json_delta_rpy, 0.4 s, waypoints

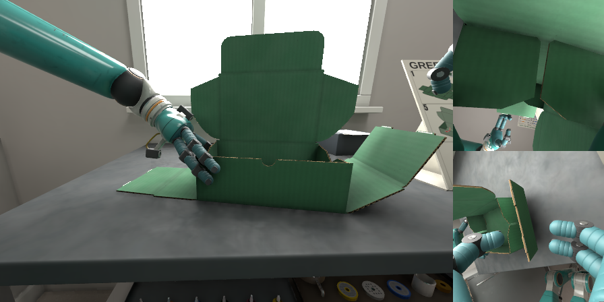R 489 -303 157, 44 50 -75, -25 -73 -63, 47, tips 0 -35 133, 12 29 131, -12 30 131. L 531 55 44, -6 -77 -64, 99 2 -12, 126, tips 0 93 132, 12 -85 139, -12 -94 135. Base. Camera 190 8 153, 97 9 -23, 9 -100 0

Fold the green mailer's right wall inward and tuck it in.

{"right": {"position": {"x": 2.5, "y": -15.3, "z": -81.3}, "rotation": {"roll": -2.8, "pitch": -11.8, "yaw": 2.2}, "grip": 0.33, "thumb": {"thumb_x": 0.0, "thumb_y": 4.3, "thumb_z": -2.7}, "index": {"index_x": 0.0, "index_y": -3.6, "index_z": -1.2}, "middle": {"middle_x": 0.0, "middle_y": -3.6, "middle_z": -1.3}}, "left": {"position": {"x": 0.1, "y": 0.4, "z": -2.1}, "rotation": {"roll": -0.1, "pitch": 0.1, "yaw": 0.1}, "thumb": {"thumb_x": 0.0, "thumb_y": -4.0, "thumb_z": 3.0}, "index": {"index_x": 0.0, "index_y": 7.1, "index_z": 3.7}, "middle": {"middle_x": 0.0, "middle_y": 0.5, "middle_z": 0.3}}}
